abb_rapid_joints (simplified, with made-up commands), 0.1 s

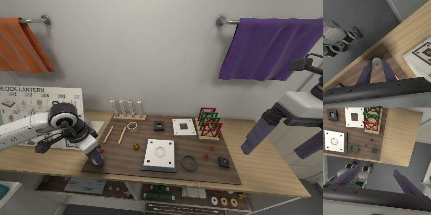R joints 114 67 -89 126 -68 103 -119, 333 -275 1097, 0 0 -100, 0 -100 0, 128. L joints 51 68 -60 122 -105 92 21, 366 303 889, 0 0 -100, 50 87 0, 36. Torso joints 397. Base. Head 4 40. Camera 155 7 1375, 76 6 -64, 8 -100 0
T_ROB_R: MoveAbsJ [114.4,67.3,-88.8,125.5,-68.1,103.5,-119.1], v10, fine, tool0;
T_ROB_R: g_MoveTo 128.0;
T_ROB_L: MoveAbsJ [51.3,67.6,-60.4,122.1,-105.3,91.8,20.8], v10, fine, tool0;
T_ROB_L: g_MoveTo 36.4;
Set_torso [396.8];
Set_base [0.0,0.0,0.0];
Set_head [4.4,40.1];

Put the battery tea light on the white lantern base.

T_ROB_R: MoveAbsJ [114.4,67.4,-88.9,125.4,-68.2,103.5,-119.2], v10, fine, tool0;
T_ROB_L: MoveAbsJ [54.4,62.0,-59.9,122.1,-104.5,96.9,25.3], v300, fine, tool0;
T_ROB_L: g_MoveTo 33.3;
Set_head [4.5,40.1];
